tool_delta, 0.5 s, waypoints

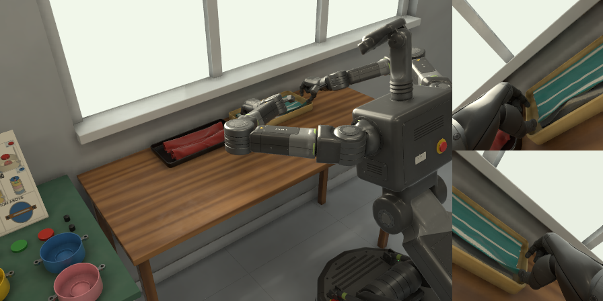R 301 881 1739, -23 91 34, -51 -41 76, 15, tips 15 25 124, 15 68 125, 7 44 74, -10 40 66, -21 39 60. L 50 880 1568, -23 91 33, 51 41 -76, 16, tips 15 -25 124, 15 -68 125, 6 -44 74, -10 -40 66, -22 -39 60. Base. Camera 937, -3 55 83, 100 6 0

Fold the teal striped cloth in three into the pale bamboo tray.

R487503489500500500500t500500500i500500500m500500499r500500500l500500499 L486497489500500500499t500500500i499500500m500500500l500500500 B500500500
